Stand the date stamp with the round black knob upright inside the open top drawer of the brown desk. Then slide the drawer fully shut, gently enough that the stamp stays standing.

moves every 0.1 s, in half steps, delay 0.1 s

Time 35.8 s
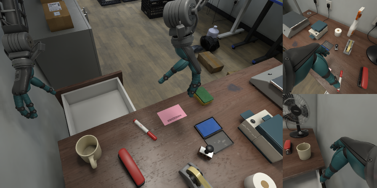C552 R416626337540589479479487403096t515488623i521606624m504606625r487607622e387525433 L537604340460584464408463513096t515512623i521394624m504394625r487393622e577535438

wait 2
Li501500500r500511501
Li502500500m501500500r500542494
Lm502500500r502563467
Lr503548448
Li501500500r502520458
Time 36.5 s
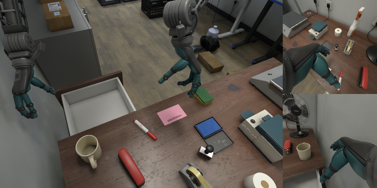C552 R416626337540589479479487403096t515488623i521606624m504606625r487607622e387525433 L537604340460584464408463513096t515512623i523394624m506394625r489458588e577535438

Lr501502479
Lr500500492
Lt500499500i500501500m500501500
R501494498 L505496497498500499500t500488501i500515501m500512500
R502486499 L510488495497500497500t500488501i500515501
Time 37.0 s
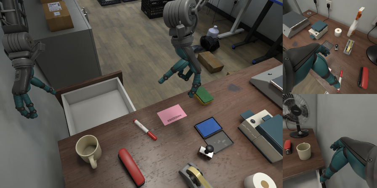C552 R416626337540589479479487403096t515488623i521606624m504606625r487607622e387525434 L538603340460584464408463514094t515508624i524400625m506398625r490460566e577535438

R505468495 L524474488491498493500t500486501i500512500m500512500
R509448492 L537460479484498489500t500488500m500512500
R512430489 L549448473479496486500t500494500i500505500m500510500
R514418487 L557440467477496485500t500495500i500505500m500505500
R516410486 L562438466475496485500t500495500i500502500e530482504
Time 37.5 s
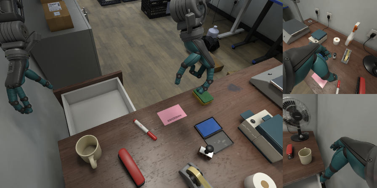C552 R419611335540589480479487403096t515488623i521606624m504606625r487607622e388521441 L548592333470582451405474516062t515492624i524415625m506416625r490460566e582532439

R517408484 L564436464474496482500t501484499i500506500m500506499r500499498e530480503
R515416485 L562438466476496483500t500495500i500504500m500504500r500499500e526482503
R512426487 L564438464476496483500t500504500i501500500m501500500r500500501e522484502
R511444491 L559442467475496485500i500498500e520486502
R506462493 L554448470477496485500i500498500
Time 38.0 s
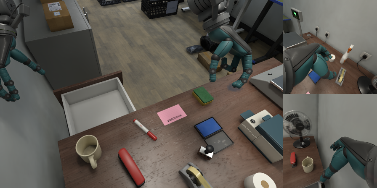C552 R423590332540589480479487403096t515488623i521606624m504606625r487607622e389517447 L566575323483572433402493517055t515488624i524418625m507418625r490460566e589528440

R503480497 L542460477482496489500m500499500
L530474484490498493500
L517488492495500496500
hold
hold
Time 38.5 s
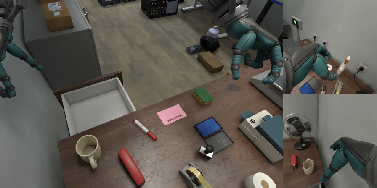C552 R423588331540589479479487403096t515488623i521606624m504606625r487607622e389517447 L573569319488566426401500516057t515489624i524417625m507417625r490460566e590526440

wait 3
R500504500 L498504499
R500512500e500512500 L500512500e501512498
R500522500e499524502 L500522500e501524498
R500530500e499532502 L500530500e501532498
R500536500e500536500 L500536500e500538500
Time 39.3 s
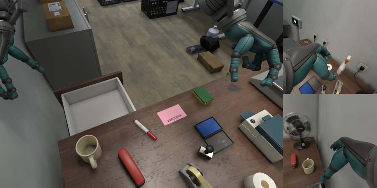C552 R423591331540589479479487403096t515488623i521606624m504606625r487607622e389521447 L573572319488566426401500516057t515489624i524417625m507417625r490460566e590530440

R500546500e500542500 L500546500e498542499
R499552502e501546498 L500554500e496546499
R500552500e502546499 L500552500e496546499
R500546500e501544498 L499546502e498544499
R500542500e500542500 L502542501e500542500
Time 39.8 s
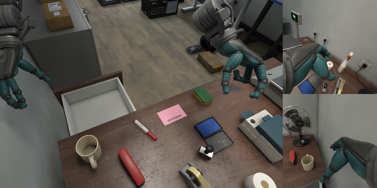C552 R423603331540589480479487403096t515488623i521606624m504606625r487607622e389531447 L572584319488566426401500516057t515489624i524417625m507417625r490460566e590540440

R498540499e500542500 L500542500e500542500
R498542499e500542500 L500542500e500542500
R500540500e500542500 L500540500e500542500
R502542501e500542500 L500542500e500542500
R500542500e500542500 L500540500e501542498
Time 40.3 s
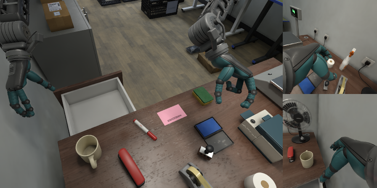C552 R423615331540589479479487403096t515488623i521606624m504606625r487607622e389544447 L573596319488566426401500516057t515489624i524417625m507417625r490460566e590553440

R500544500e500542500 L500542500e500542500
R500542500e500542500 L500542500e500542500
R500540500e500542500 L500542500e500542500
R500542500e500542500 L500542500e500542500
R500540500e500542500 L500540500e500542500
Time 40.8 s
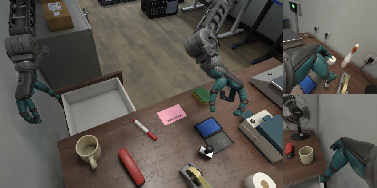C552 R423626331540589479479487403096t515488623i521606624m504606625r487607622e389555447 L572607319488566426401500516057t515489624i524417625m507417625r490460566e590565440

R500542500e500542500 L500542500e500542500
R500542500e500542500 L500542500e500542500
R500542500e500542500 L500542500e500542500
R500542500e500542500 L500542500e500542500
R500540500e499542502 L500540500e500540500
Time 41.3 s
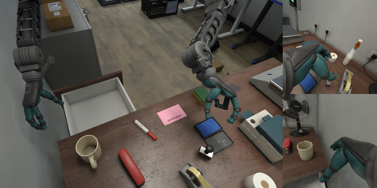C552 R423638331540589479479487403096t515488623i521606624m504606625r487607622e389567447 L572619319488566426401500516057t515489624i524417625m507417625r490460566e590576440

R500542500e500542500 L500542500e500542500
R500540500e500542500 L502540501e500542500
R500540500e500542500 L500542500e500542500
R500542500e500542500 L500542500e500542500
R500542500e500542500 L500542500e500542500
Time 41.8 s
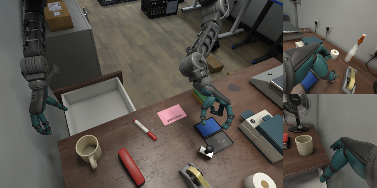C552 R423649331540589479479487403096t515488623i521606624m504606625r487607622e389578447 L573630319488566426401500516057t515489624i524417625m507417625r490460566e590587440

R500540500e500542500 L500540500e500542500
R500538500e499540502 L500538500e502540499
R500534500e499540502 L500534500e502540499
R500526500e499534504 L500526500e504534499
R500516500e499522502 L500516500e502522501
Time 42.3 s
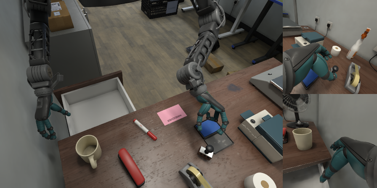C552 R423659331540589479479487403096t515488623i521606624m504606625r487607622e389588447 L573640319488566426401500516057t515489624i524417625m507417625r490460566e590598440

R500508500e500508500 L500508500e500508500
hold
hold
hold
L500510492t500498500i500501500m500501500
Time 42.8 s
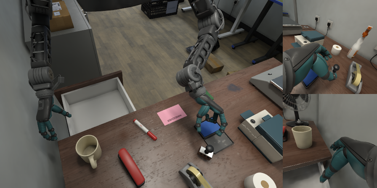C552 R423660331540589479479487403096t515488623i521606624m504606625r487607622e389589447 L573641319488566426401500516057t515489624i524417625m507417625r490460566e590598440

L501520482t500489500i500505500m500505500r500500499
L504528472t500496500r501500500
L506532466500498500500t500488499i499507500m500506499r500500499
L506534464t500502500i500501500m500501500r500500501
L506534464
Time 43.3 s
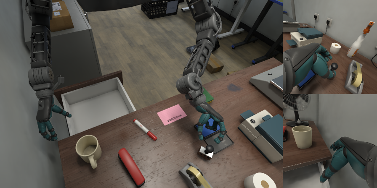C552 R423660331540589479479487403096t515488623i521606624m504606625r487607622e389589447 L573647313489566426401500515041t515479624i523424625m507423625r490460566e587600435

L506530471
L504524478e490500478
L501514488
hold
hold
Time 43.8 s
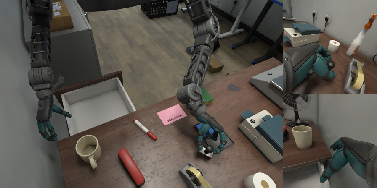C552 R423660331540589479479487403096t515488623i521606624m504606625r487607622e389589447 L575653307489566426401500515047t515484624i524422625m507422625r490460567e583601429

hold
Lt500488500i500512500m500512500
hold
Lt500488500i500512500m500512500
Lt500497499i500502499m500501499r500500499
Lt500493498i499504499m500503499r500500497
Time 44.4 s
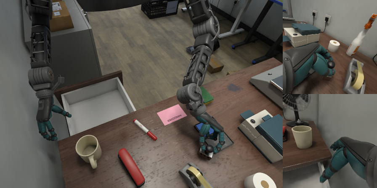C552 R423660331540589479479487403096t515488623i521606624m504606625r487607622e389589447 L574653307489566426401500515023t515473625i524434626m507435625r490460567e583601429

L500500500t501487496i499507498m499505498
L500494500t502485496i499509498m499507498r500500497
L500482500t502485496i499509498m500507498r500500497
L495464503t501491498i499507498m500504499r500500497
L483448508498502499500r500500497
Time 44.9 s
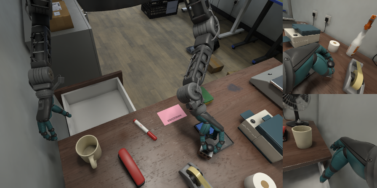C552 R423660331540589479479487403096t515488623i521606624m504606625r487607622e389589447 L574651307489566426401500515020t515470624i524435625m506436625r490460562e584601430

L463448519500510500500r500500497e520490516
L440462529500522500500e524490524
L423476536500528500500r500499498e519494528
L411488541500530500500e512500531
L406492544500530500500e507500527
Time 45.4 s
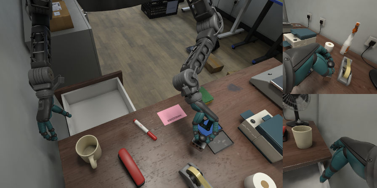C552 R423660331540589480479487403096t515488623i521606624m504606625r487607622e389589447 L562641313480566428404500527020t515471624i524435625m506436625r490459558e588599434

L406494544500530500500r500499499e506502523
L407494542499532502500e505502520
L407496542499532502500e502502515
L407496542500530500500r500499499e499502512
L407500542500530500500e496504507
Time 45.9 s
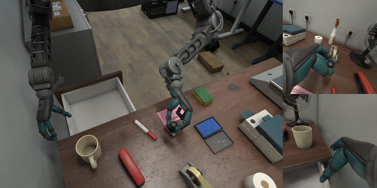C552 R423660331540589480479487403096t515488623i521606624m504606625r487607622e389589447 L537639325460566436415500553020t515471624i524435625m506436625r490458557e589600440

L407502542500530500500e495506505
L407504542500530500500e493506502
L407504542499532502500e490506499
L405506541499532502500e487508496
L405510541500530500500m500505498e484510491
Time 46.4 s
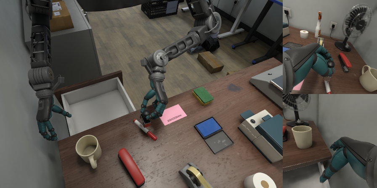C552 R423660331540589479479487403096t515488623i521606624m504606625r487607622e389589447 L509640338443566451435500576020t515471624i524435625m506436625r490457556e586602441

L405512541500530500500t502491498m500504498e481510486
L407514540500530500500e481510486
L407516540500530500500e478512483
L407518540500530500500e475512478
L407518540500530500500t501490498
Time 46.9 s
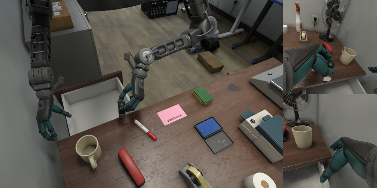C552 R423660331540589479479487403096t515488623i521606624m504606625r487607622e389589447 L483644350432566469458500591020t516471624i524435625m506437624r490457556e580605437

L407520540500532500500t501488497m500504499
L407526540500532500500t501487496i499508498m500505498
L415538536500530500500t501489497i499507499e465508469
L427556531500526500500t501487496i498508498e464508473
L448572522500518500500t501486496m500506498
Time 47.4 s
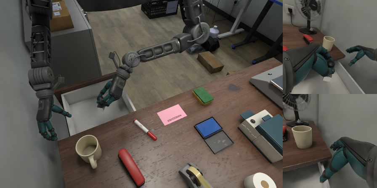C552 R423660331540589479479487403096t515488623i521606624m504606625r487607622e389589447 L459652361426566488485501599020t516471624i524435626m506437624r490457556e570608430

L466580515502510501500i498509497
L483572510
L495550503
L500526500
L502510499t500488497i499507498m500504498
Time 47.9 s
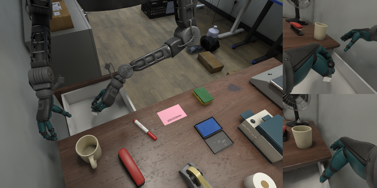C552 R423660331540589479479487403096t515488623i521606624m504606625r487607622e389589447 L452669364425566494492500600020t515471624i523435625m506437624r490457556e562612433

Lt500491498i500506499m500503499
L500500500
Li499506498
L500504500
L501514498e496502501
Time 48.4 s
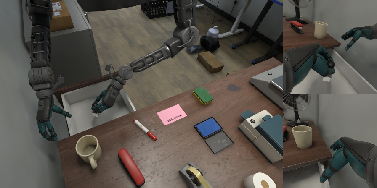C552 R423660331540589479479487403096t515488623i521606624m504606625r487607622e389589447 L452670364425566494492500600020t515471624i524435625m506436625r490457556e562612434

L501532498e486506506
L501552498e471512515
L501566498498498499500e458516523
L499572498t501490497m500504498
L501564498t501488497i499507498m500505498
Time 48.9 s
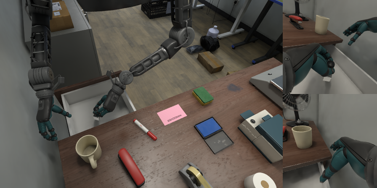C552 R423660331540589479479487403096t515488623i521606624m504606625r487607622e389589447 L453682364425566493491501600020t515471624i523435625m506437624r490457556e553615438

L501546498t501486496i499508498m500506498
L501532498t501485496
L501524498t501488497i499507498m500505498
L500520500t501491498i499506499m500504499
L500518500
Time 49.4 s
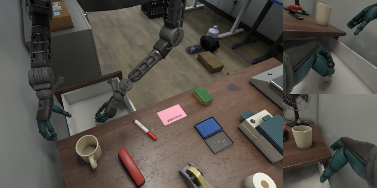C552 R423660331540589479479487403096t515488623i521606624m504606625r487607622e389589447 L453693363425566493491501600020t515471624i523435625m506437624r490457556e544617443

L500514500m500504498
hold
Lt501489497i499506498
Lt501490497i499505498
hold
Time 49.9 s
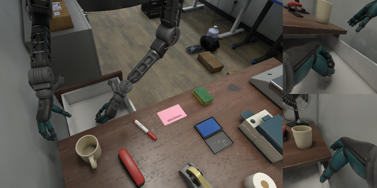C552 R423660331540589479479487403096t515488623i521606624m504606625r487607622e389589447 L453695364425566493491501600019t515471624i523436625m507437624r490457556e542617444

Lt501495499i500503500m500502500
Lt500500501i500500501m500500501
Lt500502500i500498500m500498500
Lt500504500i500496500m500496500
Lt500511500i500489500m500489500r500501502
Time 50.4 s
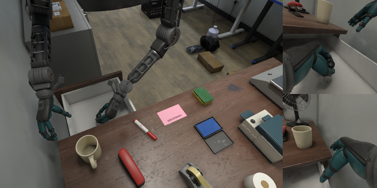C552 R423660331540589479479487403096t515488623i521606624m504606625r487607622e389589447 L453695364426566493491501600023t515473624i524434626m507436624r490457556e542617444

Lt500517500i500483500m500483501r500502506
Lt500513500m500485501r500503507
Lr500501506
Lr500500504
hold
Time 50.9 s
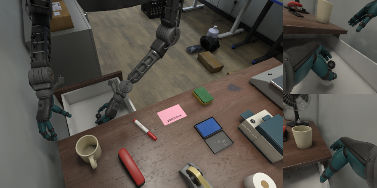C552 R423660331540589479479487403096t515488623i521606624m504606625r487607622e389589447 L453695364426566493491501600057t515489624i524417626m507417625r490460564e542617444

hold
Lr500500501
L504494501
L510484501
L523466500
L534444504e588484477
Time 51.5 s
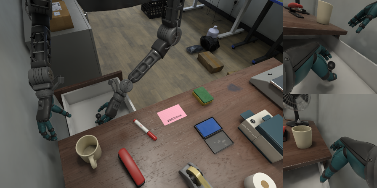C552 R423660331540589479479487403096t515488623i521606624m504606625r487607622e389589447 L454693364426566493491501600058t515490624i524417626m507417625r490459566e548617442

L536430521497500497500e593480489
L523426544491502493500e577484514
L505428568485502487500e554490536
L493434583480502482500
L486444592478504481500
